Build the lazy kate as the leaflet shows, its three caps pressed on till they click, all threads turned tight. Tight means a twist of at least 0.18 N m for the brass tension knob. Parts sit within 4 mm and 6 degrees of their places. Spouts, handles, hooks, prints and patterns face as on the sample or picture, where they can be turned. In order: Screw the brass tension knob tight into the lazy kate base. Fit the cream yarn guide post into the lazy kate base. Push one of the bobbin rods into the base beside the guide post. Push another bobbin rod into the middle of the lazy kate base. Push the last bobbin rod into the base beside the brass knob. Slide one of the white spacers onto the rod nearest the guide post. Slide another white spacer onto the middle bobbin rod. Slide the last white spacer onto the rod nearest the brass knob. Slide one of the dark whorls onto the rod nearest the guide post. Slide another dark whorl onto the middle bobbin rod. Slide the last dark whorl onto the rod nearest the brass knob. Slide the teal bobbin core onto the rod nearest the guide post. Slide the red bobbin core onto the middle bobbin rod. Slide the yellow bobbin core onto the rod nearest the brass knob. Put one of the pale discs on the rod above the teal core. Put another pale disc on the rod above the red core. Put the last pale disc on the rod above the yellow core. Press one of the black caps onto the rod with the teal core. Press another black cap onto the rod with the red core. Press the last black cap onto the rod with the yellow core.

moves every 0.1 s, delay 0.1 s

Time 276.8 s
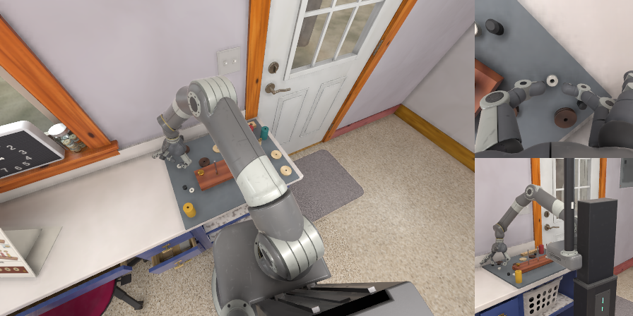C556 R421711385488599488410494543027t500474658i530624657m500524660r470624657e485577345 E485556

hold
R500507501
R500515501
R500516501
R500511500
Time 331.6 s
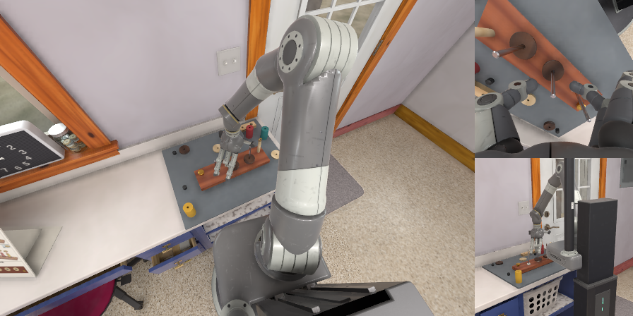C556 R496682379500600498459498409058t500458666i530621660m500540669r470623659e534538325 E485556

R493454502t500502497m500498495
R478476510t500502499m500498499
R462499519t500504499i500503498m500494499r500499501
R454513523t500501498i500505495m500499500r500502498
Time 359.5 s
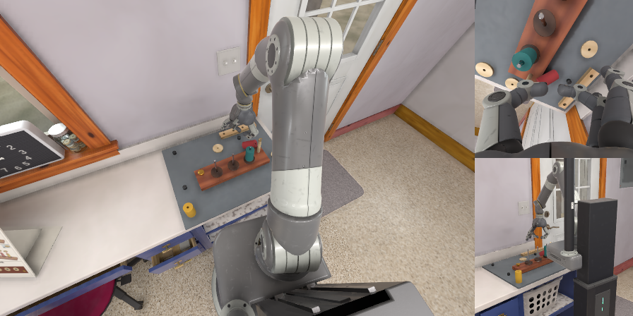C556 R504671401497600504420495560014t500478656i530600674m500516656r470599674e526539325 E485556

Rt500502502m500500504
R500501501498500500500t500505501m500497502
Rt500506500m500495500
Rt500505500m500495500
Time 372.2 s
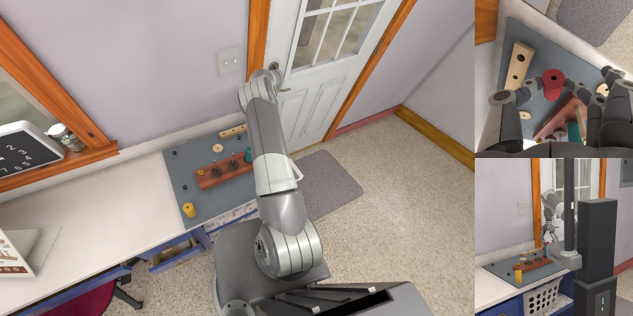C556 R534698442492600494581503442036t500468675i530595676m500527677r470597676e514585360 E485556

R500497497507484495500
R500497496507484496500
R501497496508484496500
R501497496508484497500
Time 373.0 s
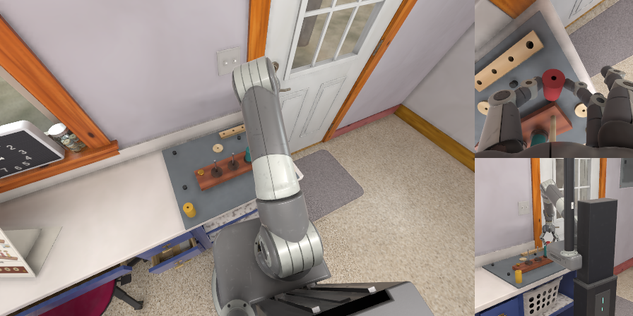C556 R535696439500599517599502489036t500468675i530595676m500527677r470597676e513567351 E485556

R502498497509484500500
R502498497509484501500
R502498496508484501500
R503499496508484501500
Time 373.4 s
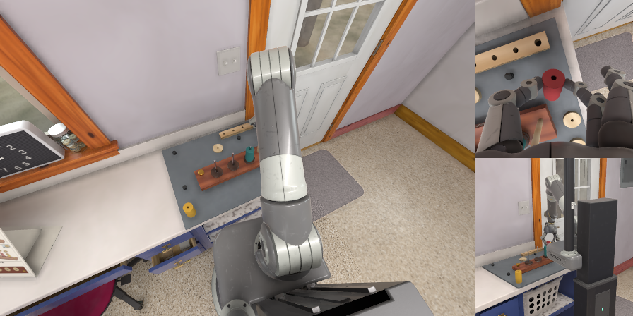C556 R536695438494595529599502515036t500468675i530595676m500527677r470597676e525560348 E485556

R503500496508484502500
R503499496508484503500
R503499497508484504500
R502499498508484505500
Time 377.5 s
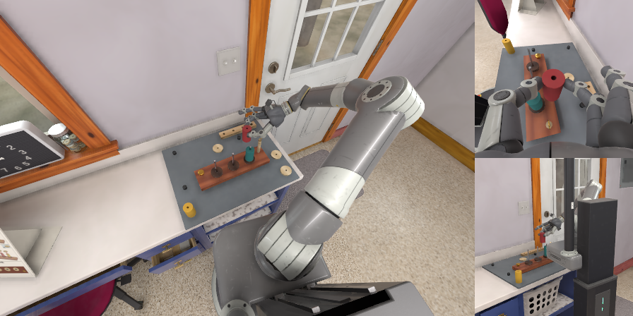C556 R511662399416550480476499597035t500468675i530595676m500527677r470597676e585569334 E485556

R466487463500491500500
R469493467500492500500
R475498472499494500500
R484503481499496500500
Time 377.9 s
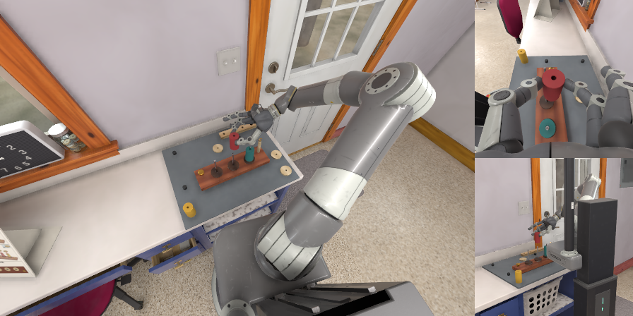C556 R497658383419550470465500594035t500468675i530595676m500527677r470597676e581562332 E485556

R490505489500497501500
R495504495
hold
hold
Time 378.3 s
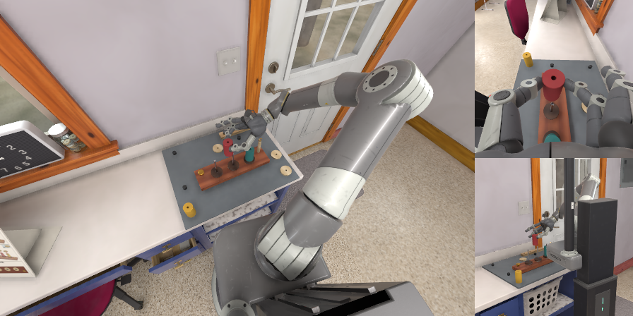C556 R493660378420550467462500592035t500468675i530595676m500527677r470597676e580562332 E485556

hold
hold
R506503503t500522493m500470489
R512506506
R513507506501500500500
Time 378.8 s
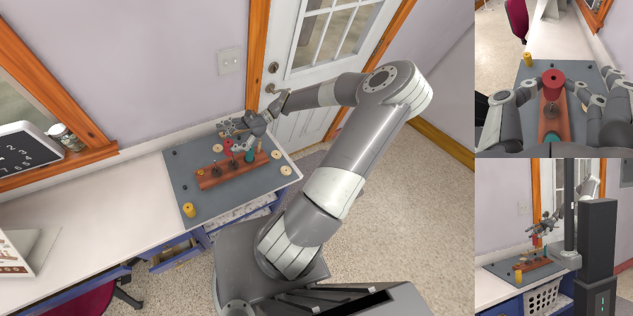C556 R495661380420550467462500592035t500469675i530595676m500528678r470597676e582564333 E485556

R510506504
R504504502
R501504501
R500504500
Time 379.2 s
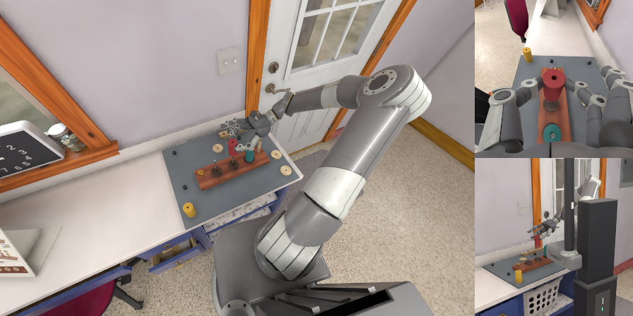C556 R498663381420550467462499592035t500469675i530595676m500528678r470597676e583566333 E485556

R500504500
R500504500
R500504500
hold
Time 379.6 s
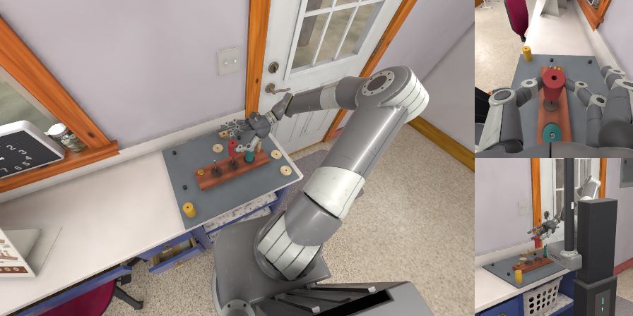C556 R498665381420550467462499592035t500469675i530595676m500528678r470597676e583567334 E485556

hold
hold
R500505499
R500511499
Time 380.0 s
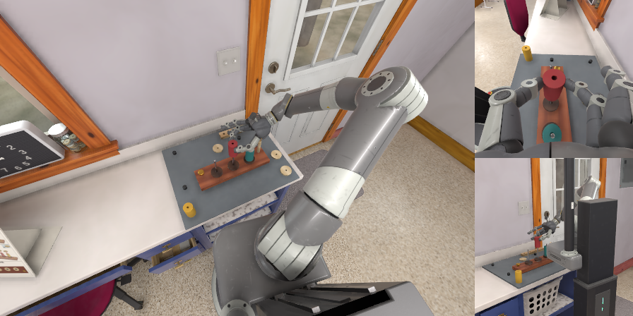C556 R498666381420550467462499592035t500470675i530595676m500528678r470597676e583567334 E485556

R500519499
R500525500
R500529500
R500530500
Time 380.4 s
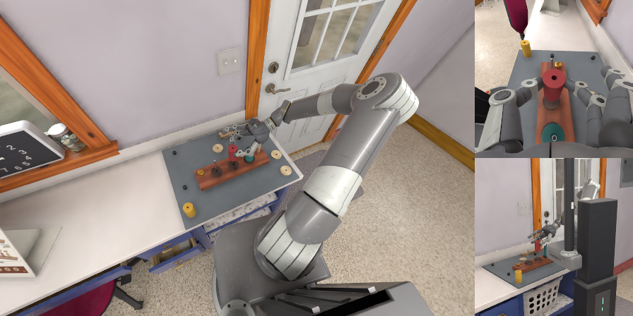C556 R498678381420550467461499592035t500470675i530595676m500528678r470597676e584574338 E485556

R500528500
R500525500
R500518500
R500512500t500515495m500475492
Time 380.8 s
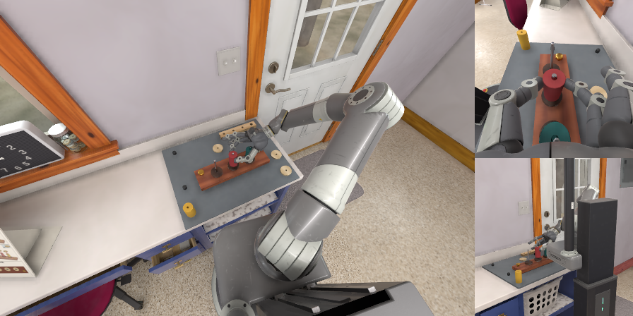C556 R498688381420550467462499592035t500470675i530595676m500528678r470597676e585582342 E485556

R500506500t500505499m500491498
Rt500499500m500501500
Rt500498500m500502500
Rt500497500m500503500
Rt500496500m500503500
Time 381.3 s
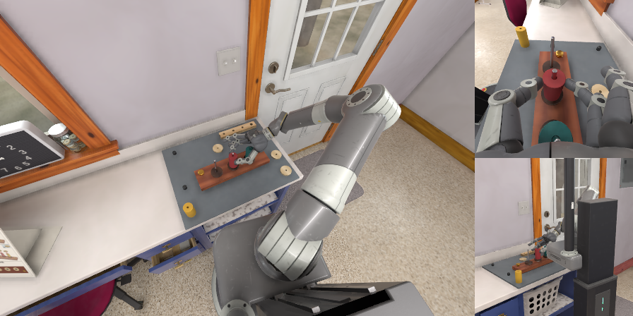C556 R498689381420550467462499592040t500467676i530595676m500531678r470597676e585583343 E485556

Ri500502499m500503500r500502499
Rt500498500i500505498r500505497
Ri500515492r500515491
Ri500517491r500516490
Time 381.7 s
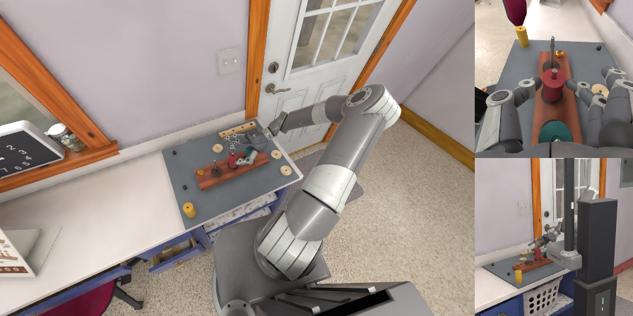C556 R498689381420550467462499592046t500464676i530600673m500534678r470602673e585583343 E485556

Rt500499500i500516490r500516489
Ri500514490r500515489
Ri500512491r500511491
Ri500509493
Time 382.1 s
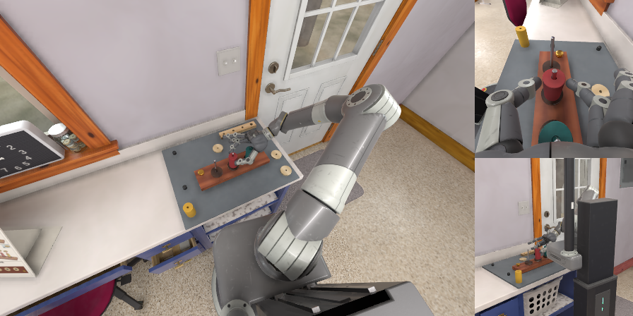C556 R498689381420550467462499592047t500464676i530619661m500534678r470621660e585583343 E485556

Rr500503497
R500499500i500502498r500502498
R500493500
R500486500
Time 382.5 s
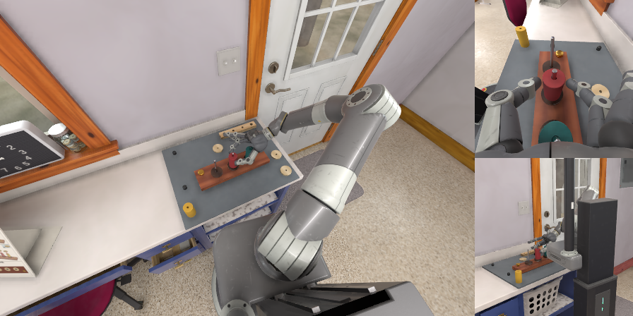C556 R498688381420550467462499592047t500464676i530624657m500534678r470624657e585582342 E485556

R500477500
R500470500
R500471500
R500476499
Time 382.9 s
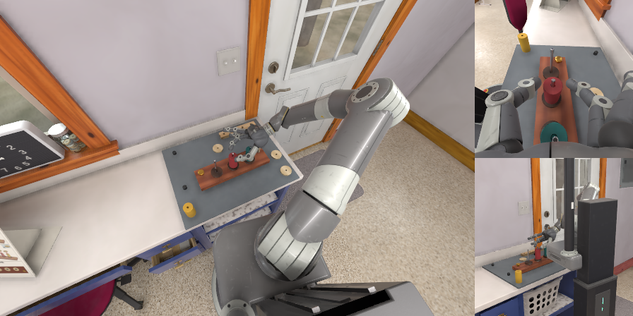C556 R498678381420550468462499592047t500464676i530625657m500534678r470624657e584573338 E485556

R500483500
R500489500
R500495500
hold
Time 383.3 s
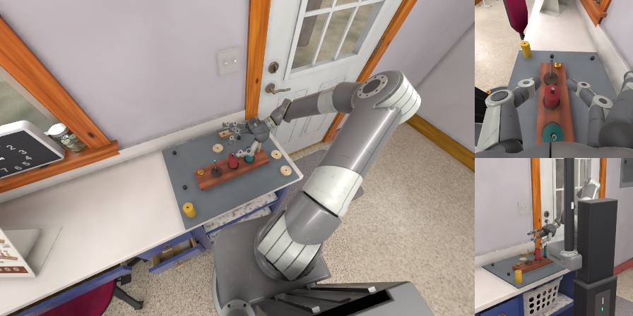C556 R498671381420550468462499592047t500464676i530625657m500534678r470624657e583570336 E485556

hold
Rm500501500
Rt500492503m500508502
Rt500473506m500526504
Rt500455503m500544502
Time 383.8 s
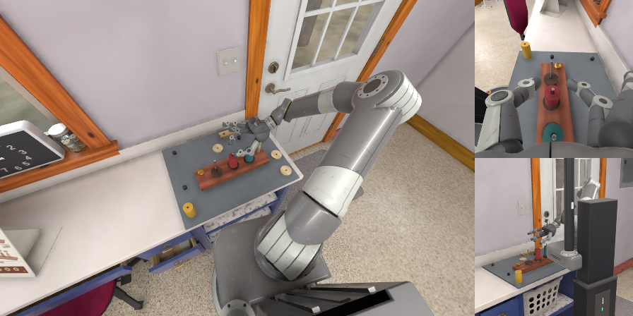C556 R498671381420550467462499592062t500457678i530625657m500542681r470624657e583570336 E485556

Rt500452498m500546498
Rm500534495
Rt500482496
Rt500490497
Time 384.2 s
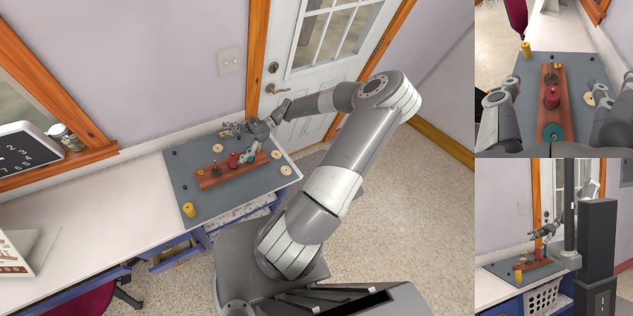C556 R498671381420550467462499592152t500412678i530625657m500588679r470624657e583570336 E485556

Rt500494498
R499500499t500501499m500496500
R494501493501500497500t500511499m500488500
R488501486503500492500m500488500
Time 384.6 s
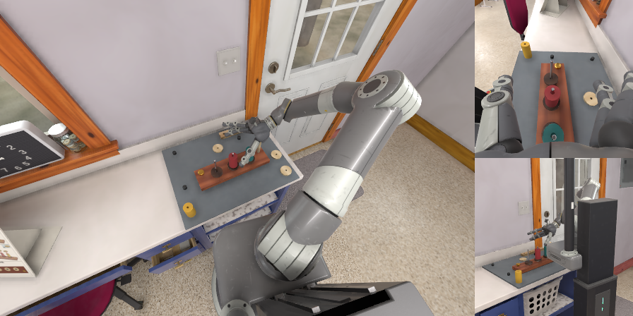C556 R498671380420551468462499592152t500409676i530625657m500588678r470624657e582569336 E485556

R480501478505501488500t500510499m500489499
R475501473507501485500t500508500m500489500
R474502470507501484500t500508500m500488500
R474502469507501484500t500507500m500488500
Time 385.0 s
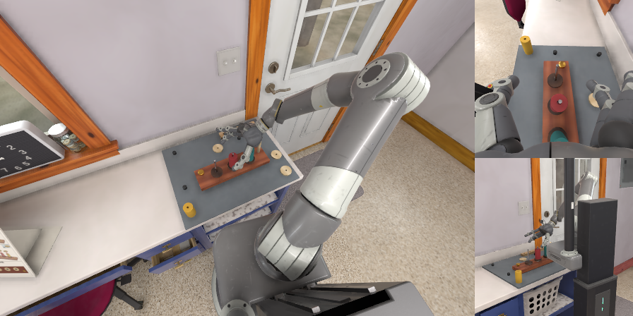C556 R487673369433570474463499593124t500423676i530625657m500570678r470624657e570552330 E485556

R474503470507501484500t500507500m500488500
R474503470507500484500t500507500m500488500
R474503470507500484500t500508499m500488500
R474504470507501484500t500508499m500488500e453476478
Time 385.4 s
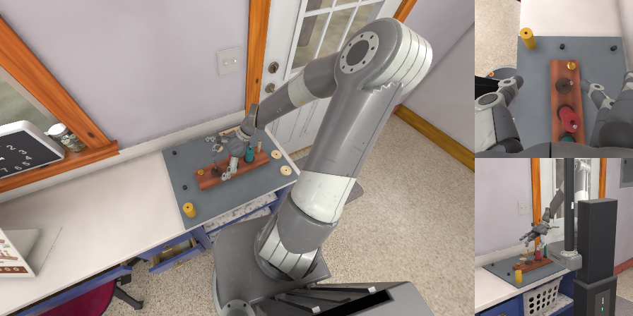C556 R478674357449584482463498593105t500430676i530625657m500558678r470624657e549537320 E485556

R476507472506501485500t500509499m500488496e459484483
R479508476506500486500t500509500m500488491e462489487
R481508479505500488500t500510500m500487485e464493489
R483508481504500490500t500510500m500495492e467495491
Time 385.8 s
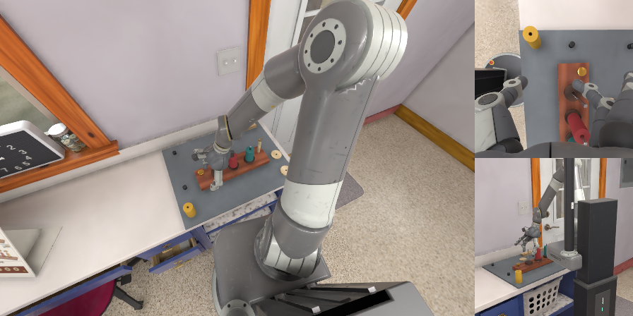C556 R468678346469595491464497593079t500439676i530625657m500542672r470624657e532532314 E485556

R484509482504501491500t500510500m500496492e468497492
R485509483504501491500t500511496m500499497e468499493
R485509483504500491500t500512490e469500493
R485509483504500491500t500512486e468502494
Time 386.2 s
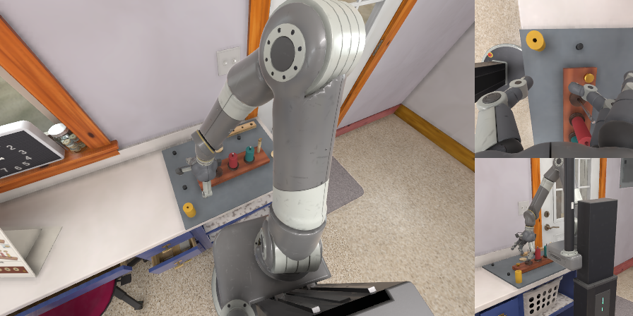C556 R461682338483598497464497593061t500451674i530625657m500536663r470624657e518532311 E485556

R485509483504501490500t500510493i500499501m500496498r500500501e468504495
R483510481504501490500t500500499i500501500m500500499e466506496
R481511479504501489500t500501497e464509497
R481513479505501488500t500503498i500499501m500496499r500498502e462512498
